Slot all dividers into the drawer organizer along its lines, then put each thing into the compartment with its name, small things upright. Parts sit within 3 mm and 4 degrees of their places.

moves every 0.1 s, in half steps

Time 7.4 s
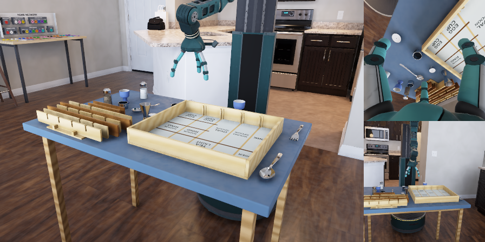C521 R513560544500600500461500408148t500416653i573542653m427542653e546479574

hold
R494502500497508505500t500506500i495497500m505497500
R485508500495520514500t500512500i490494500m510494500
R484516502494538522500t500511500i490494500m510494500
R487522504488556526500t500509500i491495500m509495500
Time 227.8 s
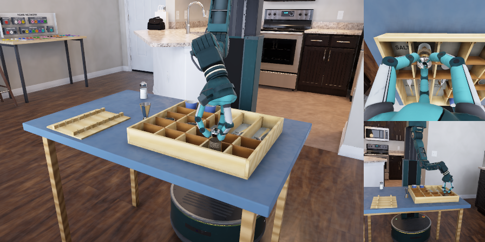C521 R525581435500600500453500588028t500477652i520511652m482510652e532528515

R500520500i485489493
R500512500i485489493
Ri485489492m513492494
Ri485489492
Ri485489492
Rt500510495i489492494m510494495
Rt500503499i496497499m504498499
Rt500499500i501500500m499500500
Rt500499500i501501500m499501500
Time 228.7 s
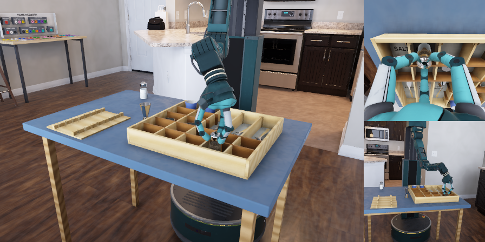C521 R525583436500600500453500588031t500475652i521512653m481511652e532528515

Rt500499500i501501500m498501500
Rt500498500i502501500m498501500
Rt500494500i505503500m494503500
Rt500489500i509505500m488507500
Rt500490500i509505500
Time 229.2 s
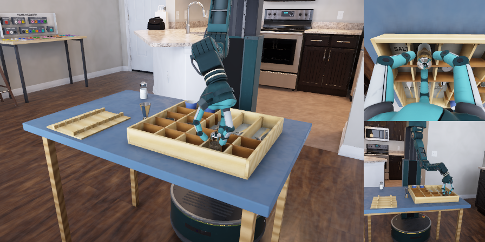C521 R525583435500600500453500588049t500466652i528516653m472516652e532528515

Ri507504500
hold
hold
R500496500
R500480500
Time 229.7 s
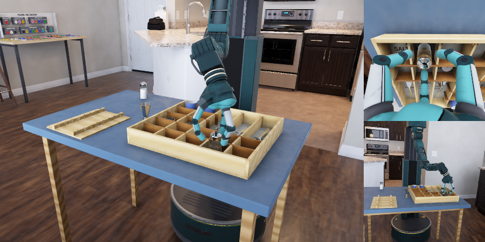C521 R525582435500600500453500588059t500463652i533519653m467519652e532528515

R499462502500502500500
R487454512500506500500
R470458527502512499500
R443472551503522497500
R419488574503532495500
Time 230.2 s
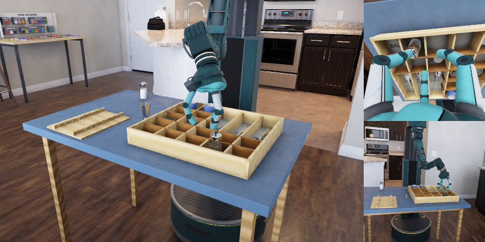C521 R516572443501600501464500593059t500463652i533519653m467519652e530530518

R406498588503538497500
R403502593506540498500
R406506596506540498500
R409506598506542498500
R414504601504544501500
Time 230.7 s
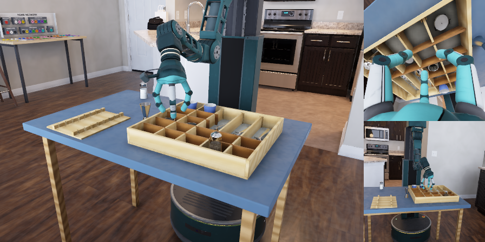C521 R491573469505600503501497600059t500463652i533519653m467519652e526536534

R417502604505544503500
R420498607503546503500
R424496610501546504500
R432494608500546506500
R441494601500542506500
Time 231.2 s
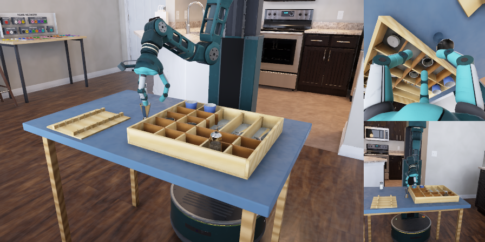C521 R472572497503600501542498591059t500463652i533519653m467519652e527539547

R457502578500534506500
R473512551499522504500
R486510525499510504500
R496506507501504502500
hold
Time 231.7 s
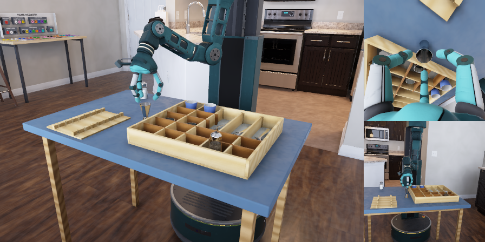C521 R466574507500600500555500583059t500463652i533519653m467519652e529540552

hold
hold
hold
R502514499
R504528499500498500500
R504536499
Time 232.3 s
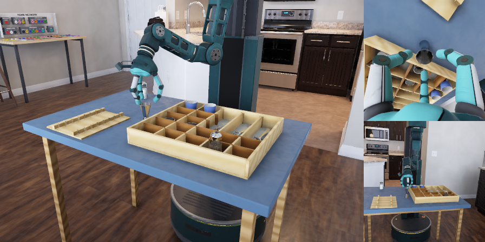C521 R467577506500600500555500584059t500463652i533519653m467519652e530540552

R502536499
R501532502
R501524502
R500514500
hold
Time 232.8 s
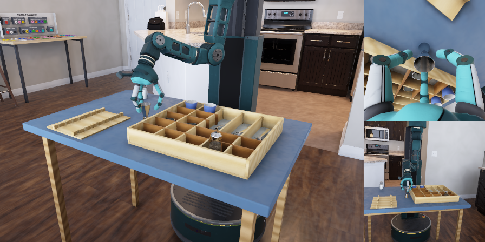C521 R467584507500600500554500584059t500463652i533519653m467519652e532541553

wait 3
Rt500502500i497498500m502499500
Rt500505500i495497500m504498500
hold
Rt500505500i495497500m504498500
Rt500505500i495497500m504498500
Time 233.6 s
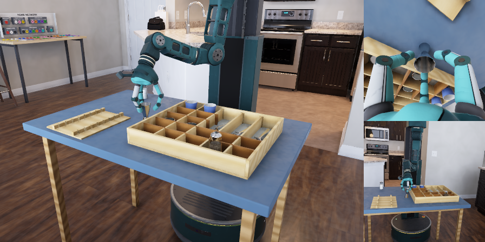C521 R467584506500600500554500584049t500468652i528516653m471517652e532541553

Rt500505500m504498500
Rt500505500i495497500m504498500
Rt500505500i495497500m504498500
Rt500505500i495497500m504498500
Rt500505500i495497500m504498500
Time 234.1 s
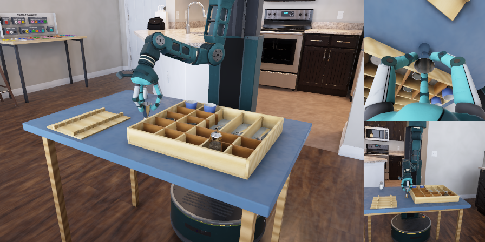C521 R467584506500600500554500584034t500476652i521512653m477513652e532541553

Rt500500501i499500500m504498500
Rt500503499i495497498m504498499
Rt500507497i490494495m508495496
Rt500510495i487492493m511494494
R500496500t500508497i490494496m509495496
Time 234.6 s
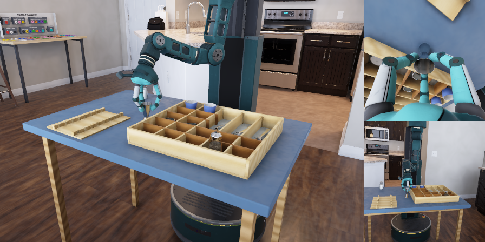C521 R467584506500600500554500584030t500477652i519511652m479512652e532541553

R500480500t500507497i491495496
R501458496501498502500
R507430481504484505500
R518414462507468509500
R544426440507456504500t500508497i490494495
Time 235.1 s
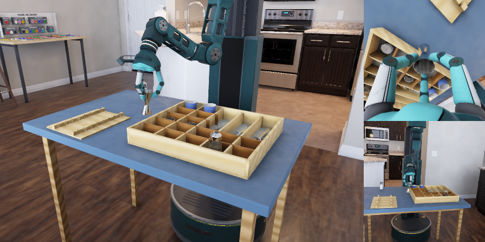C521 R469568501495600502540500591030t500477652i519511652m479512652e529540550

R571452425506452500500t500509496i489493494m511494495
R589478415503450495500t500510496i487492494m512493495
R599494415500450492500
R603502414500452492500
R605502415500452494500
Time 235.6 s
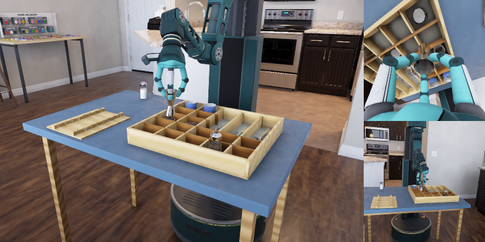C521 R494564479497600504496496600029t500478652i519511652m479512652e529538542

R605502415498452494500
R606502417498454494500
R608502418498454494500
R611500422498454494500
R612500424497454497500
